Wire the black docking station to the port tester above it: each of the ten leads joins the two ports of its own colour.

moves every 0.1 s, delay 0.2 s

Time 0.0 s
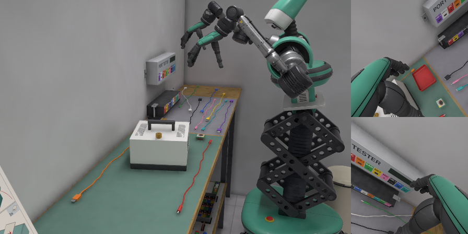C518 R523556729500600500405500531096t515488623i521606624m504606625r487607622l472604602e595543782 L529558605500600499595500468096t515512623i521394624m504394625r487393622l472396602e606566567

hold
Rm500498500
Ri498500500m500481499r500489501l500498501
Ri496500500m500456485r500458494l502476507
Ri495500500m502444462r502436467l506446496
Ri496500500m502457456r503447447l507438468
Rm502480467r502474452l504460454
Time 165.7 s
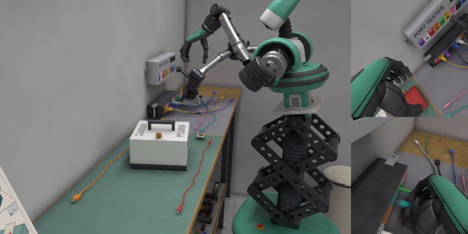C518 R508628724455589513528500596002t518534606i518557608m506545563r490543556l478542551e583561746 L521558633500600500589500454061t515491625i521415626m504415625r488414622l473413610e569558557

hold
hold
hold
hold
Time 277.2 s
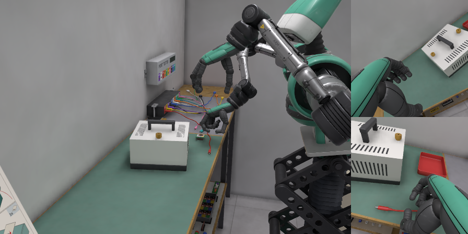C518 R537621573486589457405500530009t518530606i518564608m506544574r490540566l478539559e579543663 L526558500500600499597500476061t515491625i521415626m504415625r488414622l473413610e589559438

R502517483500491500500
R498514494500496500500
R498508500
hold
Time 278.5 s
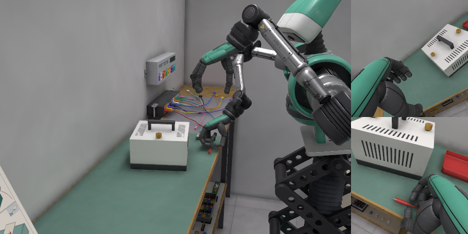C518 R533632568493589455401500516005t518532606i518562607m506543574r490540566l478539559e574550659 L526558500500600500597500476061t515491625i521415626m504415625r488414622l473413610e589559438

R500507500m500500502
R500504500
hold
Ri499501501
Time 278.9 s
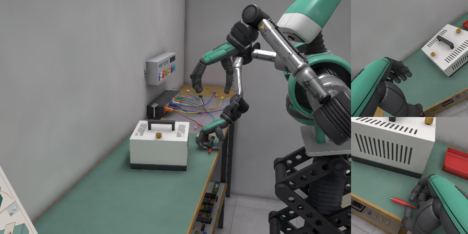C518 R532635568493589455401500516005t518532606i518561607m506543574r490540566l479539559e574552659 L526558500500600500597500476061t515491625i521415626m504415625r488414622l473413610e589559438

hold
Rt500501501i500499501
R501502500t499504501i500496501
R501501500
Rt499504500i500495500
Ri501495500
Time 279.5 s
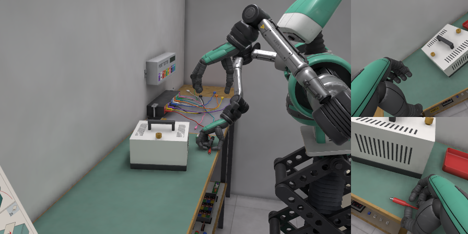C518 R532635568493589455401500516002t518534606i518559608m506543574r490540566l479539559e574552659 L526558500500600500597500476061t515491625i521415626m504415625r488414622l473413610e589559438

Rt500502500i501495500
Ri501495500
Rt500502500i499500500
Rt500498500i500499500
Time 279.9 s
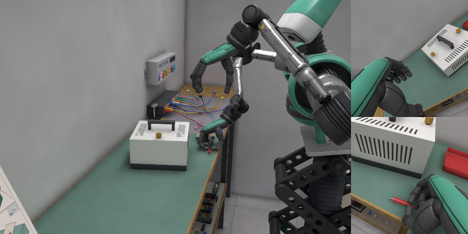C518 R532635568493589455401500516000t518537606i519554608m506543574r490540566l479539559e574552659 L526558500500600500597500476061t515491625i521415626m504415625r488414622l473413610e589559438

Rt500502499i500497499m500500499r500500499
R500501500t500503498i501495498m500500497r500500497l500500498
R501498500
R501495500m500500497r500500497l500500497
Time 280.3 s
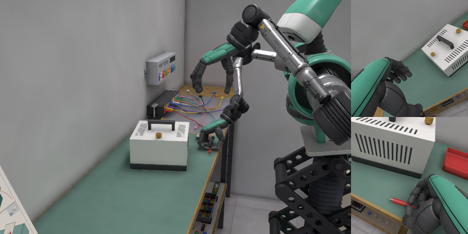C518 R532635568493589455401500516000t518536606i519553608m506543573r490540566l479539559e574552659 L526558500500600500597500476061t515491625i521415626m504415625r488414622l473413610e589559438

R500491500m500500497r500500497
R500489500t500503499m500500497l500500498e501490499
R500489500i500497499m500500497r500501498l500500498
R500492500m500501498l500501498
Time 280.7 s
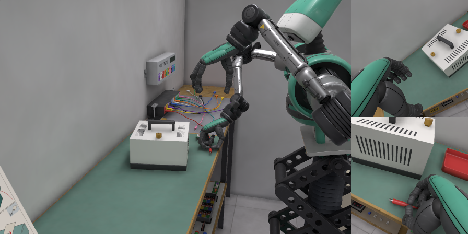C518 R532633568493589455401500516000t518536606i519552608m506543570r490540562l479539556e574550659 L526558500500600500597500476061t515491625i521415626m504415625r488414622l473413610e589559438

R500495500r499501499
Rr499501499
hold
hold
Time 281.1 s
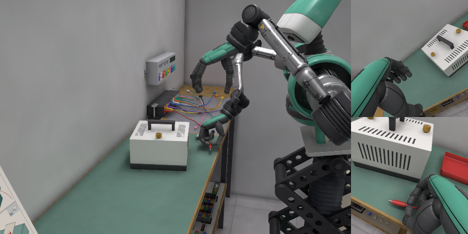C518 R532630568493589455401500516000t518536606i519552608m507544567r490541560l478540554e575548660 L526558500500600500597500476061t515491625i521415626m504415625r488414622l473413610e589559438

R501493500t501504498i501496498
R502486500m500500499r500500499l500500499
R503474502499501500500
R503466505499502500500t500504498
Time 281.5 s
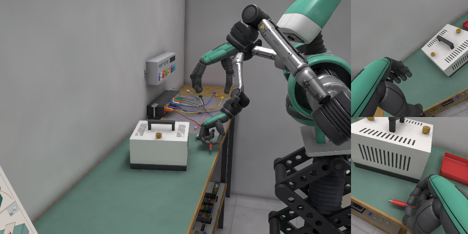C518 R533627568493589455401500516000t518536606i519552608m507544567r490541560l478540554e575546660 L526558500500600500597500476061t515491625i521415626m504415625r488414622l473413610e589559438

R502460513500504500500m500500499r500501499e520471512 Le500500499
R501459522500506499500t500505498
R499462532500509499500l501501499
R497465540500510500500i501495497m500500499r500500499
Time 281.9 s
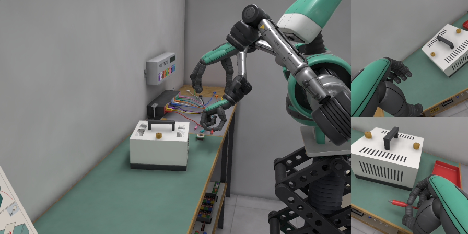C518 R533612573490589455402500521000t518536606i519552608m507544566r490542558l478540553e583536665 L526558500500600500597500476061t515491625i521415626m504415625r488414622l473413610e589559438

R496466543500511500500t501506497i501494496m500500498r500501498l500501498
R496467544500512500500t501507497i501493496e541492523
R495468544500512500500t501508496e540495520
R494469545500512500500t501509496i501492495m500501499r500500499e538499517
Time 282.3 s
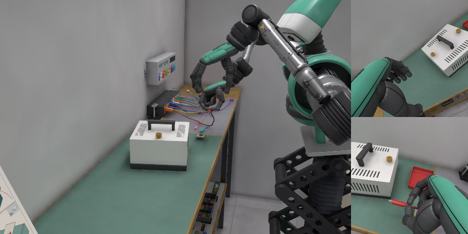C518 R532598591483589457407500537000t518537606i519552608m507544564r490543557l478542551e600531676 L526558501500600500597500476061t515491625i521415626m504415625r488414622l473413610e589559438

R490474547500514499500
R487480548500516499500
R482489547501518500500
R479496544501518500500
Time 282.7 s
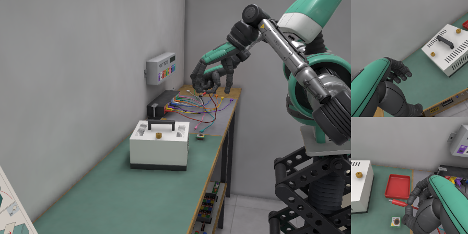C518 R528587610476589461416501554000t518537607i519552608m507545563r490543556l478542551e614532682 L526558500500600500597500476061t515491625i521415626m504415625r488414622l473413610e589559438

R477503541501519500500e495510502
R476508539501519500500t501508496i501493495e490509500
R476510537500519500500i502492495e488503497
R477509536500519500500
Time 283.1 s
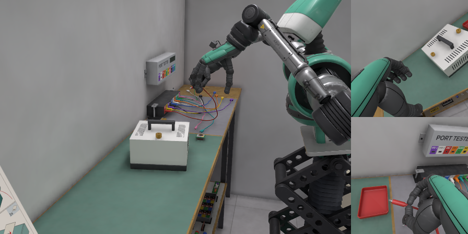C518 R519587628466589469433501575000t517537607i519552608m507545563r490543556l478542551e613536683 L526558500500600500597500476061t515491625i521415626m504415625r488414622l473413610e589559438

R479507535501519500500
R482505535501519501500t502509495
R485503534501519501500t503507496i496495496
R487501533500519500500t502505498
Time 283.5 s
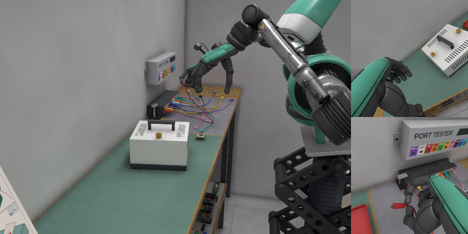C518 R509591644459589479456501590000t517539606i524549607m507545563r490543556l478542551e608536681 L526558500500600500597500476061t515491625i521415626m504415625r488414622l473413610e589559438

R490499532500518500500t502506497i497496497
R493498526500515500500t502507497i499494496
R497498513
R500499503
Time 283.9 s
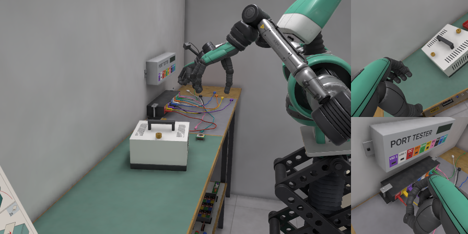C518 R505591657455589490480501598000t517540606i520550607m507545563r490543556l478542551e604535680 L526558500500600500597500476061t515491625i521415626m504415625r488414622l473413610e589559438

Rt502507496
R500501498500500500500
R501503494500501499500t501501498i499500498m500499503r500499502l501500501
R502508486500502498500t501494501i499508500m500498507r500499504l501497504
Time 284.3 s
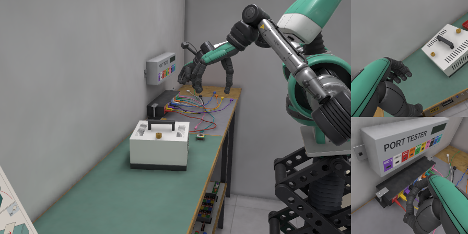C518 R505591658455589491481501598000t517540606i521550607m507545563r490543556l478542551e604535679 L526558500500600500597500476061t515491625i521415626m504415625r488414622l473413610e589559438

R504515474501503498500t501491501i498513501m500499507r500498509l500499506
R506521463501504497500i499512502m500500506l500499504
R507526456501505496500i499507501m500500506l500500502
R507528454501505495500i499502500r500500502l500500502
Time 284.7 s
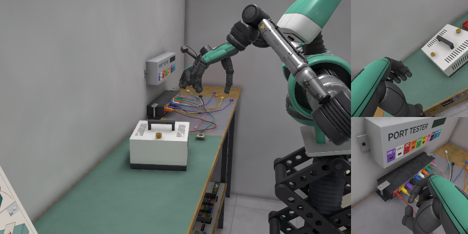C518 R506597648458590493486501599004t518533606i519561608m507544570r490541564l478540556e597535675 L526558501500600499597500476061t515491625i521415626m504415625r488414622l473413610e589559438

R508531453501505495500i499500500e464502471
R508532454500506495500i499499500l500500502e464504467
R507533455500506495500l501500501e465510466
R506534458500505496500
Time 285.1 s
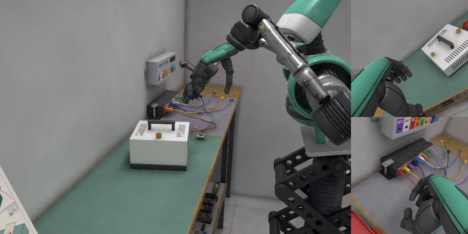C518 R510609629464593497494500600007t518531606i518563608m507543575r490541566l478540558e582536663 L526558500500600499597500476061t515491625i521415626m504415625r488414622l473413610e589559438

R503535466501504496500l501500501
R500531475l500499501
R498525487500501499500
R497517497
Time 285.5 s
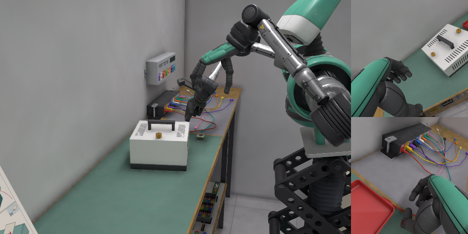C518 R511624614469595501500499600007t518531606i518562608m507543575r490541566l479540559e570543651 L525558500500600500597500476061t515491625i521415626m504415625r488414622l473413610e588560438

R498508501
hold
hold
hold
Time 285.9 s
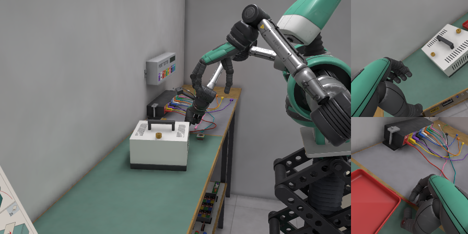C518 R510628613469595500500500600007t518531606i518562608m507543575r490541566l478539560e568546649 L526558500500600500597500476061t515491625i521415626m504415625r488414622l473413610e588560438

hold
R502504505500500499500
R503508510500501498500
R503513512
R502514510499501499500
R502513506
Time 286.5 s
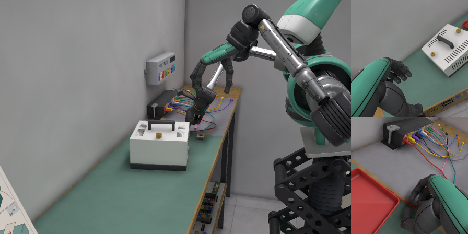C518 R511631616470595501501500600007t518531606i518562608m507543575r490541566l478539560e569547651 L526558500500600500597500476061t515491625i521415626m504415625r488414622l473413610e588560438

R501510502
R500506500
hold
hold
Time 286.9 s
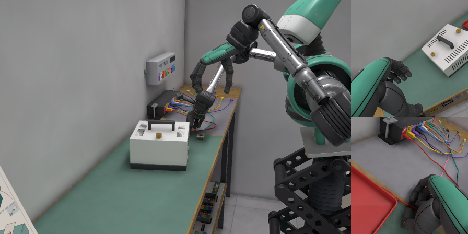C518 R512636618471596500501500600006t518531606i518562608m507543575r490541566l478539560e569549651 L526558500500600500597500476061t515491625i521415626m504415625r488414622l473413610e588560438

Rt500505500i501495500
hold
hold
Ri500495500
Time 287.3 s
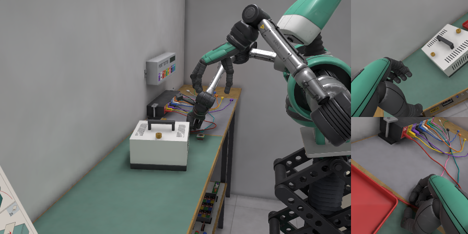C518 R512636618471596500501500600002t518534606i519559608m507543575r490541566l478539560e569549651 L526558500500600500597500476061t515491625i521415626m504415625r488414622l473413610e588560438

Ri500495500
Rt499501500
Rt500502500i501495500
Rt500503500
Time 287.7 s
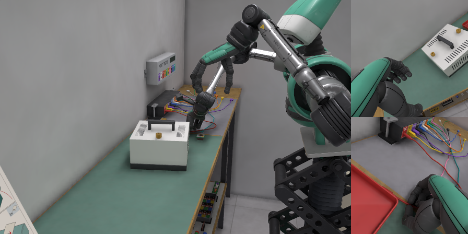C518 R512636618471596500501500600000t518536606i519554608m507543575r490541566l478539560e569550651 L526558500500600500597500476061t515491625i521415626m504415625r488414622l473413610e588560438

Rt500503500i501495499
Rt500504500i501495499
Rt500501499i500498499
Rt500503498i500496497m500500498r500500499l501500499
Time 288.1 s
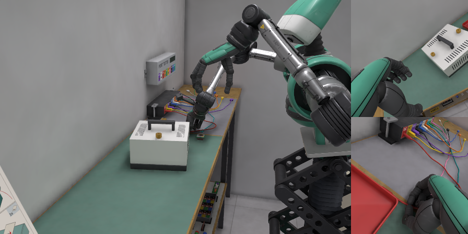C518 R512636618471596500501500600000t518537607i520552608m507544575r490541566l478539560e569549651 L526558500500600500597500476061t515491625i521415626m504415625r488414622l473413610e588560438

Rt500506497i500494496m500500497r500500497l501500497
Rt500507497i501493496
Rm500500497r500500497
Rm500500497r500500497l501501497
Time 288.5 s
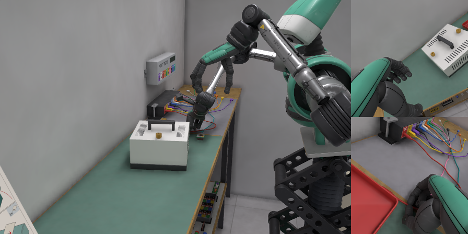C518 R512636618471596500501500600000t518537606i519551608m507544572r490540563l479539557e569549651 L526558500500600500597500476061t515491625i521415626m504415625r488414622l473413610e588560438

Rm500500497
Rm500500497r500500497
Rm500500497r500500497l500500498
Rm500500497l500500498
R501499503m500500497r500501497l500500498
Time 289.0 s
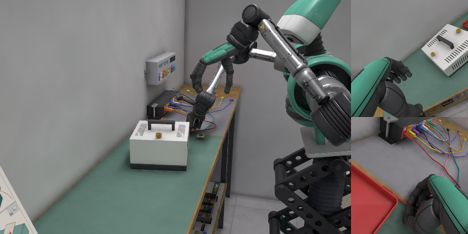C518 R512636618471596500501500600000t518537606i519551608m507544568r490540560l479540554e569549651 L526558500500600500597500476061t515491625i521415626m504415625r488414622l473413610e588560438

R502496506m500500497l500501498
R501493513500502502500m500500497
R499493521500504505500t500505497i501495497m500501498r499501499
R497494528501507508500t500503498i501497498m500501500r499502500l500501500
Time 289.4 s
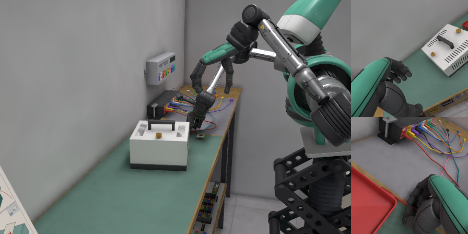C518 R512635619471596500501500600000t518537606i519551608m507544565r490541557l479540552e570549653 L526558500500600500597500476061t515491625i521415626m504415625r488414622l473413610e588560438

R495496531501508510500m499500502r499501501l500500501
R494499529501507509500r500500502l500500502
R495503524501505507500m500500502
R496506518501504504500
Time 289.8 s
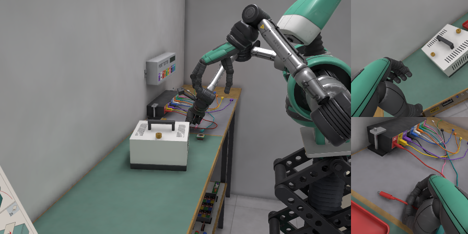C518 R510633631460592504511500599000t518537606i520551608m506544565r490542557l478541552e574548659 L526558500500600500597500476061t515491625i521415626m504415625r488414622l473413610e588560438

R498507513m500500501r500500501
R499505507
hold
Rm500500501
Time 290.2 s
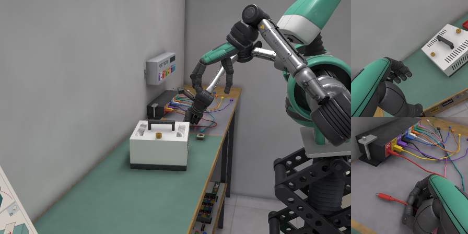C518 R508635638456589507516500599000t518537606i520551608m506544566r490542559l478541553e575550661 L526558500500600500597500476061t515491625i521415626m504415625r488414622l473413610e588560438

R500500500
Rl501500501
hold
hold
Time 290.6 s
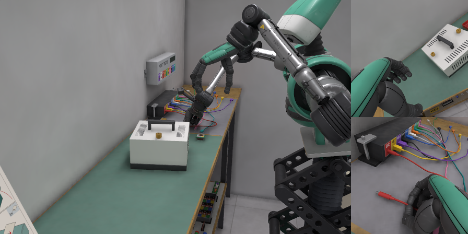C518 R508635639456589507516500599000t518537606i520551608m506544567r490542559l478541553e575550661 L526558500500600500597500476061t515491625i521415626m504415625r488414622l473413610e588560438

Rt500503499i500498499r500500501
Rt500499499i499504499m500499503r500499503l501499502
Rt499494501i498511500m500500506r500498504l500499504
Rt499492502i498513500m500498505r500499503l500500503
Rt500492502m500499504r500500502l500500503
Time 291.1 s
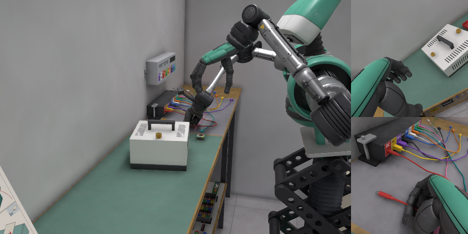C518 R508636639456589507516500599000t518537606i519553608m506544569r490541561l479540555e575550661 L526558500500600500597500476061t515491625i521415626m504415625r488414622l473413610e588560438

Rt500495501m500500502r500500502
Rt500497499r500500502
Rt500498499r500500502l500499501
Rr500500501
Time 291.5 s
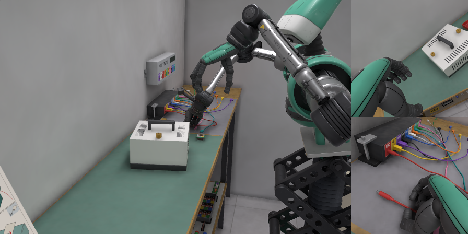C518 R508635639456589507516500599010t518529607i517565608m506543574r490540565l479540559e575550661 L526558500500600500597500476061t515491625i521415626m504415625r488414622l473413610e588560438

Rt499500500
Rt500501500
hold
hold
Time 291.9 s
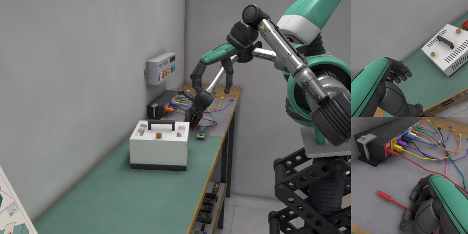C518 R508635639456589507515500599011t517528606i517565608m506543574r490540566l478539559e575550661 L526558500500600500597500476061t515491625i521415626m504415625r488414622l473413610e588560438

Ri500499499
hold
R498499500
R494498499
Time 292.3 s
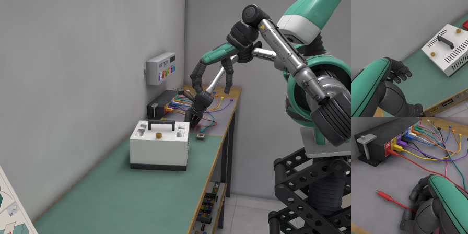C518 R508635639456589507516500599010t518529606i518565608m506543574r490540566l478539559e575550661 L526558500500600500597500476061t515491625i521415626m504415625r488414622l473413610e588560438

R488498499500502501500
R483499500500505501500
R480499502500508500500
R480499503500510500500
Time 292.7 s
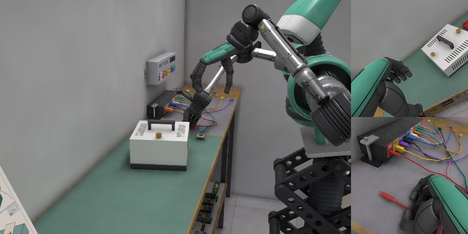C518 R505635638455589508517500598010t518529606i518565607m506543574r490540566l478539559e573551659 L526558500500600500597500476061t515491625i521415626m504415625r488414622l473413610e588560438

R483500504500508500500
R489502503500505500500
R494502502
hold
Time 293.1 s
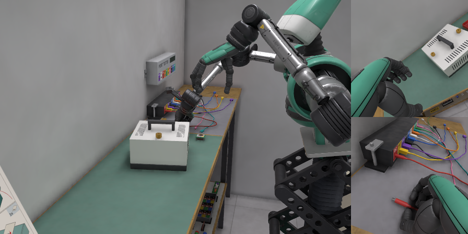C518 R497635640457589513529500596010t518529606i518565607m506543574r490540566l478539559e569554653 L526558500500600500597500476061t515491625i521415626m504415625r488414622l473413610e588560438

hold
hold
hold
Ri500500501
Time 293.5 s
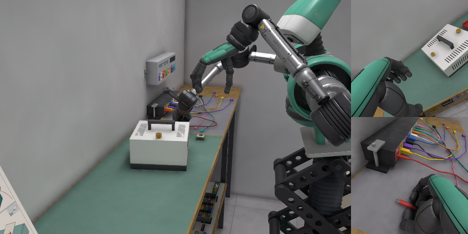C518 R496636640457589513530500595010t518529606i518565607m506543574r490540566l478539559e569554653 L526558500500600500597500476061t515491625i521415626m504415625r488414622l473413610e588560438

hold
hold
Rt499504500i500497500
Rt500505500i501495500
